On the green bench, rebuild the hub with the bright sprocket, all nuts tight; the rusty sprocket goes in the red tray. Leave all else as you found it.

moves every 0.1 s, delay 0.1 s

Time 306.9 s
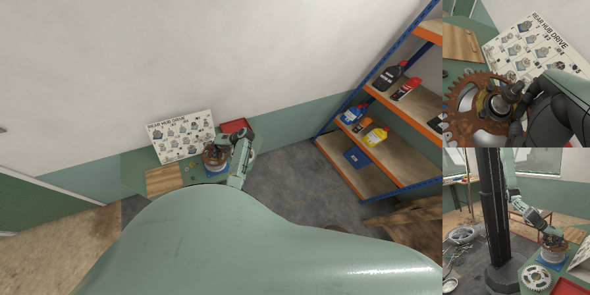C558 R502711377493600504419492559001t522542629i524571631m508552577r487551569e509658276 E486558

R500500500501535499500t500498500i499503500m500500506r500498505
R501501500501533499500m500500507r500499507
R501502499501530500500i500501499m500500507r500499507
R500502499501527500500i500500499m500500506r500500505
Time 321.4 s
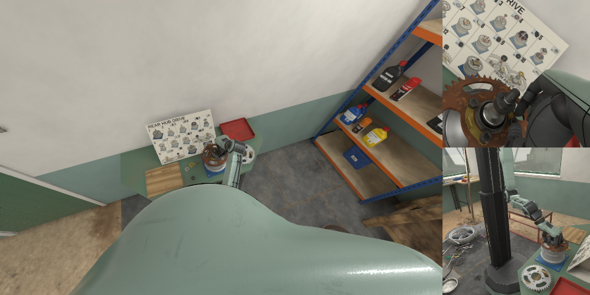C558 R502712377497600507467492594005t522539629i524573631m508552588r487548578e503663261 E486558

R500501499501523499500
R500501500501513499500m500500501
R500500501501504500500
R500500500
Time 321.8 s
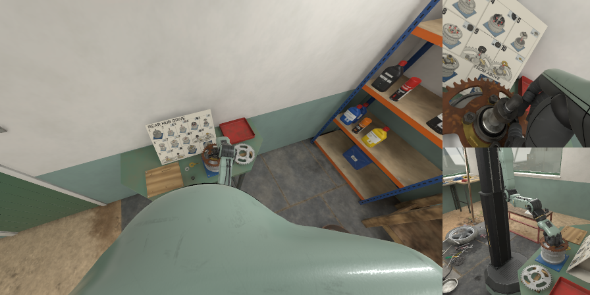C558 R503712377500600508492492599005t522539629i524573631m508552589r487549579e502663257 E486558

hold
Rt500502500i500497500
Rt500505500i500494500
R500501500499499500500
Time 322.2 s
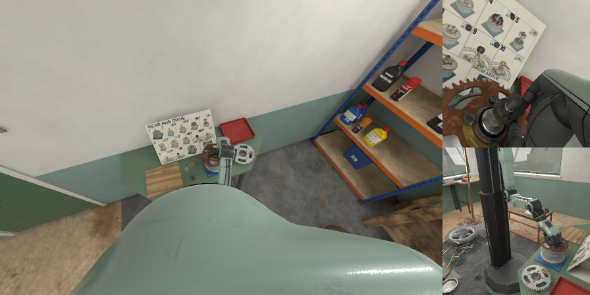C558 R502712377499600509493491599003t522540629i524572631m508552590r487549579e502663257 E486558

R500501500499498500500t500504500
R500501500500496500500t500500499i500498498
R500501500500491500500t500503498i501494497m500500498r500500499
R500501500500485500500t501506496i502491495m500499496r500500496
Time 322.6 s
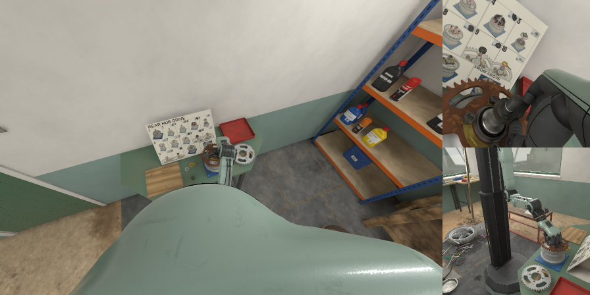C558 R502712377499600508487492599000t522543629i524570631m508552590r487549579e502663258 E486558

R500500501500479500500t501508496i502490495
R500500501500474500500i502490495m500500496r500500496
R500500500500472500500m500500496r500500497
R499501501500469500500m500500496r500500497
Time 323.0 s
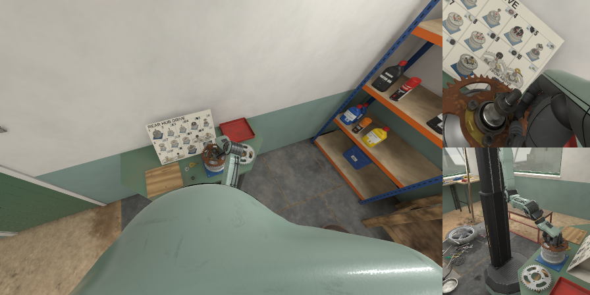C558 R502712377497600507455492589000t522542629i524570631m508552584r487549575e505662265 E486558

R499501501500466500500m500500496r500501497
R499501501500464500500
R499501501499461500500m500500496r500501497
R499500501499463500500
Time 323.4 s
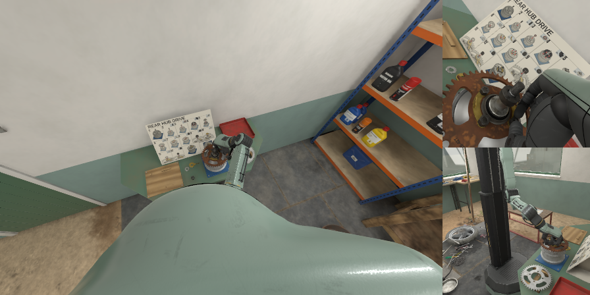C558 R502712378493600505416492554000t522542628i524570631m508552580r487550571e512656283 E486558

R499500500500478500500m500501497r500501497
R499500500500493500500
hold
Rm500501499r500501499
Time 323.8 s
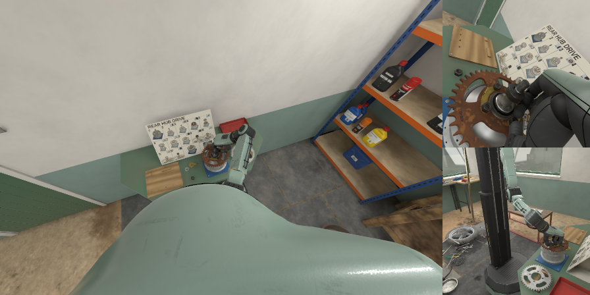C558 R501712377492600502404492528000t522542629i524569631m508553576r487551568e513652290 E486558

Rt501506497i501493496
R500499500t500502499i500498499
R500498499500505500500t500499500i500501500m500499501r500499501
R501497499500520500500
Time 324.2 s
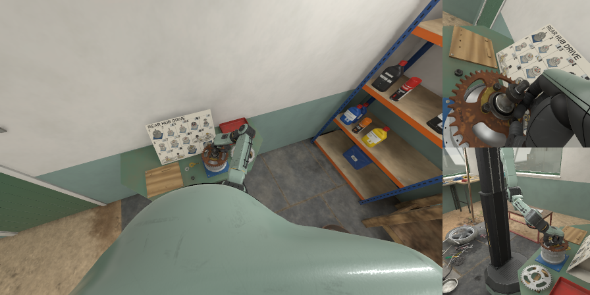C558 R501712377492600502405492529000t522542629i524569631m508554576r487552567e513653288 E486558

R501497499500534500500t500498500i500502500
R501498498501538500500t500497500i499504500m500500503r500499503
R501499498501536499500m500499507r500498506
R500501499501535499500i500502499m500500507r500499507
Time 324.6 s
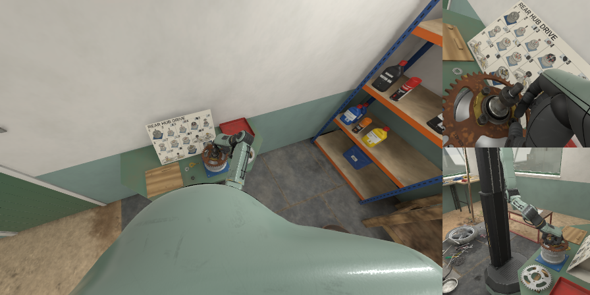C558 R502711377494600505429492570004t522539629i524573631m508552578r487550570e508660272 E486558

R500502500501532500500m500500508r500499507
R500501500501529500500m500501506r500500505
R501501499501527499500t500501500
R500502499501526499500m500500502r500500502
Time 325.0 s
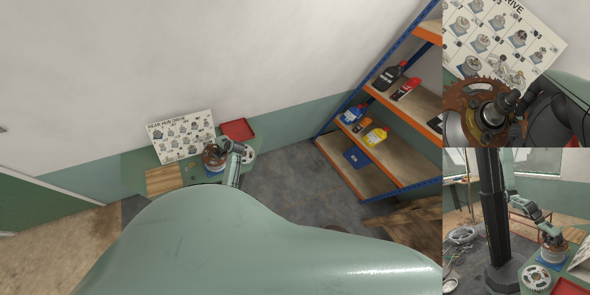C558 R502711377497600507469492595006t522538629i524574630m508552588r487549578e503663260 E486558

R500501499501521500500
R500501500500511500500
R500500501
hold
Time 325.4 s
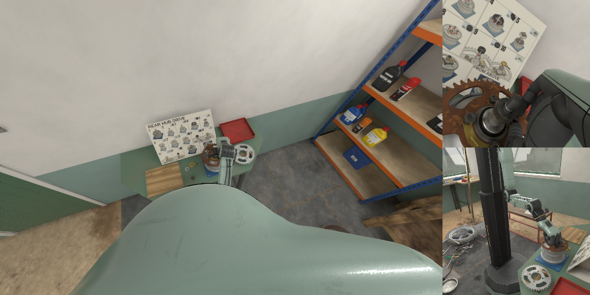C558 R503712377499600508493492599004t522539629i524574630m508552589r487548580e502663257 E486558

hold
Rt500502500i500497500
R500501500500499500500t500504500i500495500
R500501500500498500500t500504500
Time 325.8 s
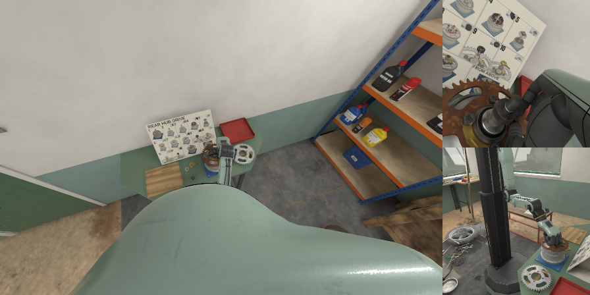C558 R502712377499600508492492599003t522540629i524572631m508552589r487548580e502663257 E486558

R500500500500497500500t500504500i500495500
R500500500500492500500t500500499i500498499
R500500500500487500500t501503497i501495497m500500498r500500498
R500501501500480500500t501506496i502492495m500500496r500500496
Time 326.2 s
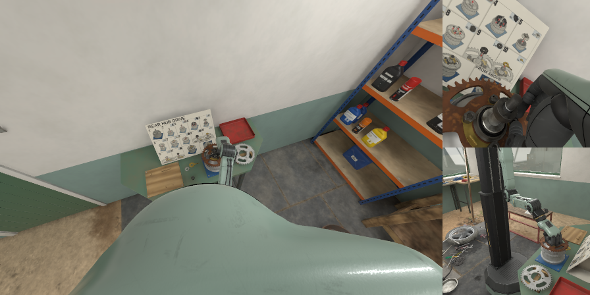C558 R502712377499600508483492598000t522542629i524570631m508552589r487548580e503663259 E486558

R499500501500475500500t501507497
R499500500500472500500t501508497i502491496m500500496r500500496
R499500500500470500500m500500496r500500497
R499500501500467500500i501491495m500500496r500500497
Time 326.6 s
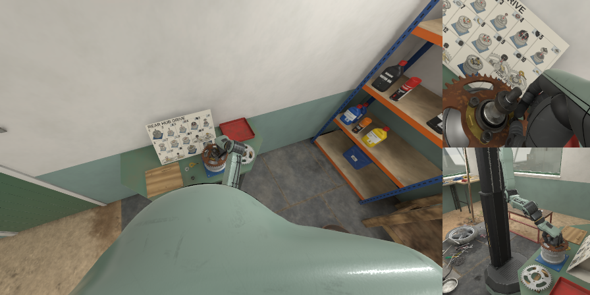C558 R502712377496600507447492584000t522543628i525570631m508552584r487549575e506661268 E486558

R499501501499464500500m500500496r500501497
R499501501499461500500
R498500501500461500500m500500496r500501497
R499500500500475500500
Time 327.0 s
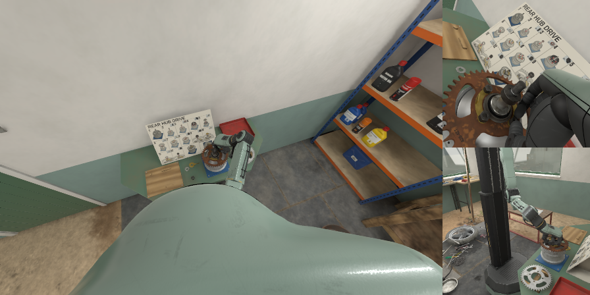C558 R502712378493600504410492543000t522542628i524570631m508552579r487550571e513654287 E486558

R499500500500491500500i502491495m500501497r500501497
hold
hold
R500499500t501505498i501495497
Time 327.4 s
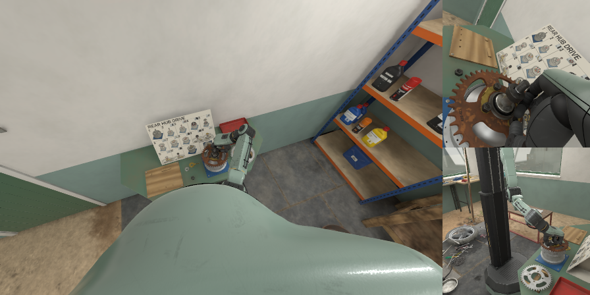C558 R501712378492600503404492528000t522542628i524570631m508553576r487551568e513652290 E486558

R500498500500503500500t500501500i500499500m500500501r500500501
R500497499500518500500t500499500i500501500
R501496499500534500500
R501498498500539500500t500499500i499502500
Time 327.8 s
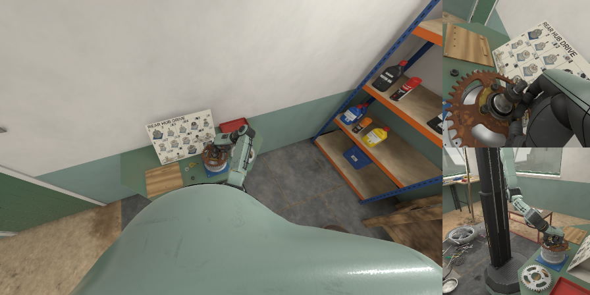C558 R501711377493600503411492545001t522542629i524570631m508553577r487551569e511656280 E486558

R501499498501537500500t500498500i499503500m500499501r500499501
R500501499501535499500m500499506r500498505
R500502500501533499500m500499508r500498507
R501501500501530500500m500499508r500499507
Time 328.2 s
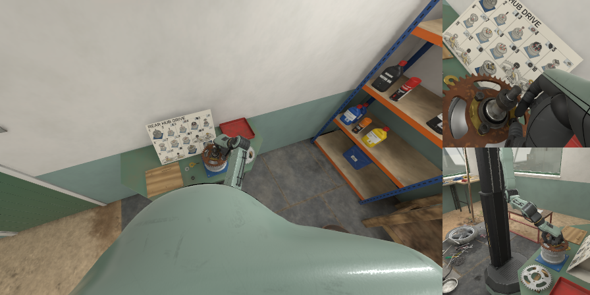C558 R502711377496600506448493585004t522540628i524573631m508552581r487549572e505662265 E486558

R501501499501527500500m500500506r500500505
R500501499501526499500i500500499m500500503r500500504
R500501499501522499500m500501502
R500501500501512499500m499501502
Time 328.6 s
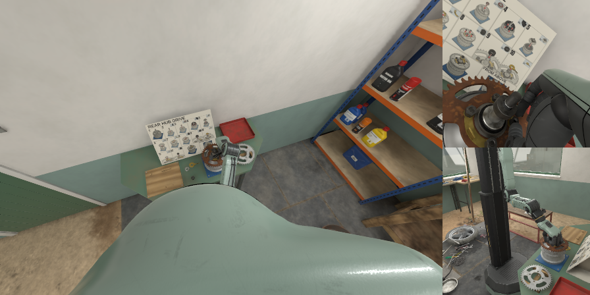C558 R502712377499600508486492599004t522539629i524573631m508552588r487548579e502663258 E486558

hold
Rm500500501
R500500500500500500500
hold
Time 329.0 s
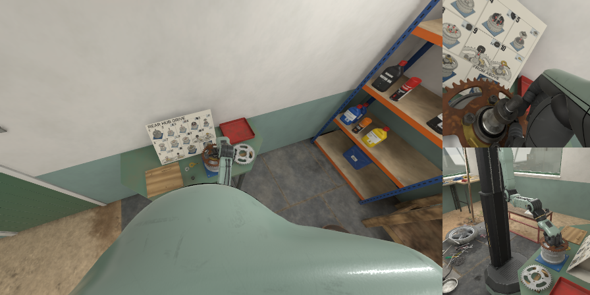C558 R502712377500600508492492599005t522539629i524574630m508552589r487548580e502663257 E486558

Rt500502500i500498500
R500500500500499500500t500505500i500495500
hold
R500500500500499500500i500495500
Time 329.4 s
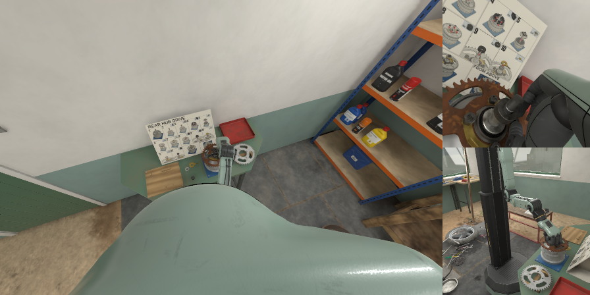C558 R502712377500600508492492599000t522542629i524571631m508552589r487548580e502663257 E486558

R500500500500496500500t500500499i500499499
R500500500500491500500t501503497i501496497m500500498r500500498
R500501500500485500500t501507496i501492495m500500496r500500496
R500500501500478500500
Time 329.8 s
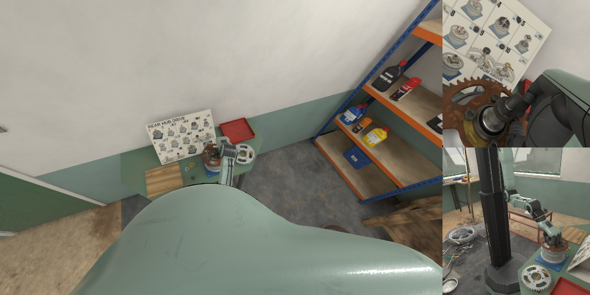C558 R502712377499600508478492597000t522543628i524570631m508552587r487548578e503663259 E486558

R500500501500473500500t501508497i502491496m500500496r500500496
R500500501500472501500m500500496r500500497
R499500501499469500500m500500496r500500497
R499500501499466500500m500500496r500501497
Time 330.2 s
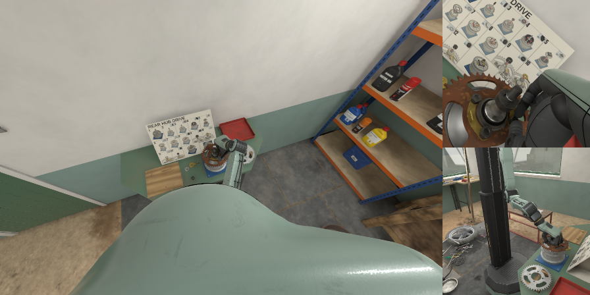C558 R502712377496600507439492579000t523543628i525570631m508552582r487548573e507661269 E486558

R498501501500463500500
R498501501500461500500i501491495m500500496r500501497
R498500500500464500500
R499500500499480500500m500501497r500501497
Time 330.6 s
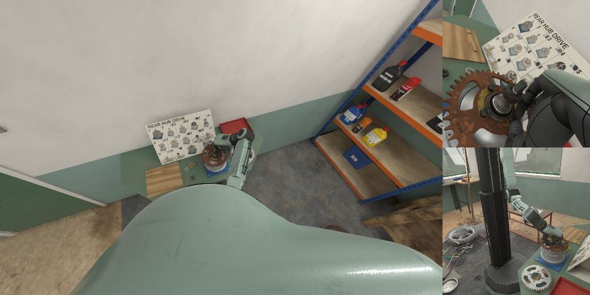C558 R501712377493600504406492534000t522543628i524570631m508553578r487550570e513653287 E486558

R499500500499494500500
hold
Rr500502499
Rt500505498i501494497r500501500
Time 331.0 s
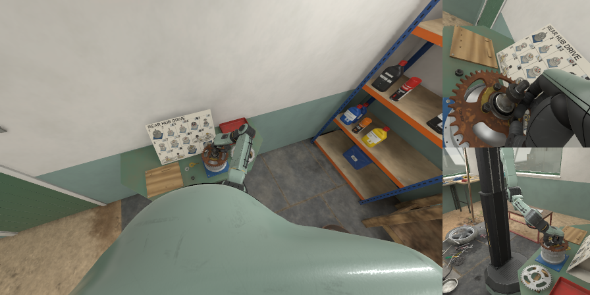C558 R501712377492600502404492528000t522543628i524570631m508553576r487551567e513652290 E486558

R500499500t500501499i500499499r500499500
R500497500500506500500t500499500i500501500
R500497499500522500500
R501497499501535499500t500499500i500502500
R501499498501538499500t500498500i499503500m500500501r500500501
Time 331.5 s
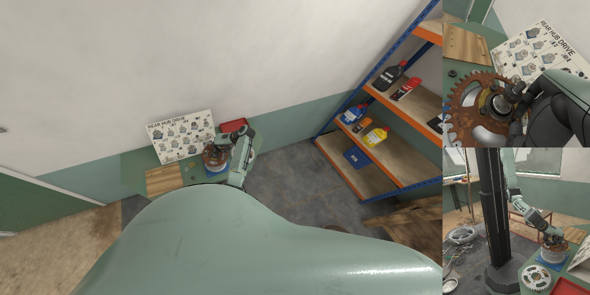C558 R501711377493600503413492548001t522542628i524571631m508554576r487550568e511657279 E486558

R501500498501536500500m500499504r500499504
R501501499501535500500t500498500i500502500m500499508r500499506
R501501500501532500500m500499509r500499507
R500501499501529500500m500500507r500499507
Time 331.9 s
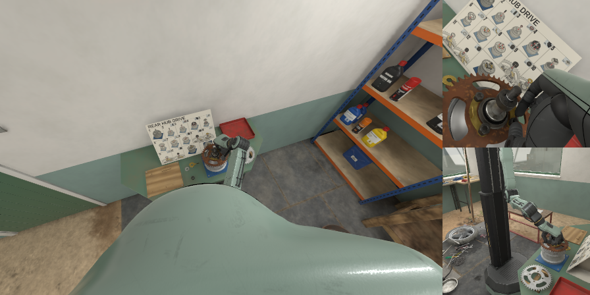C558 R502711377496600506450492586004t522540628i524574631m508552582r487549573e505662264 E486558

R500502499501527499500m500500505r500500505
R500502499501526499500r500500503
R500501500501520500500m500500502r500500502
R500500500500510500500
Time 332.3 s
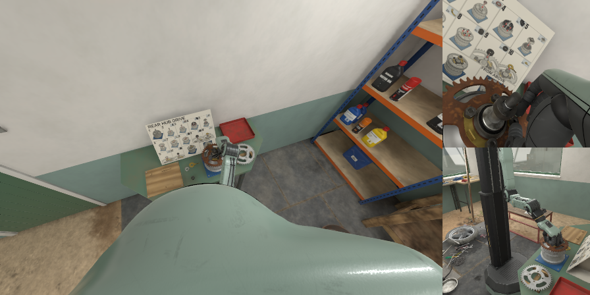C558 R502712377499600508488492599005t522539628i524574631m508552588r487548579e502663257 E486558

hold
hold
hold
R500501500500499499500t500503500i500496499
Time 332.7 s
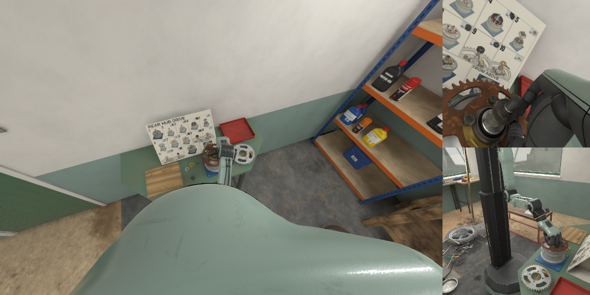C558 R502712377499600508493492599005t522539628i524574631m508552589r487548580e502663257 E486558

Rt500505500i500495499
R500500500500498500500i500495500
R500500500500497500500t500503500i500501500
R500500500500493500500t500500499i500498499
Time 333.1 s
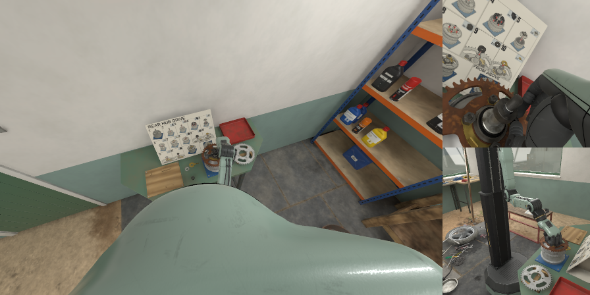C558 R502712377500600508490492599000t522542629i524571631m508552589r487548580e502663257 E486558

R500500500500487500500t501503497i501495497m500500497r500500497
R500500501500480500500t501506497i501491496m500500496r500500496
R500500501500474501500t501506497
R499500501500472501500t501508497i502491496m500500496r500500496
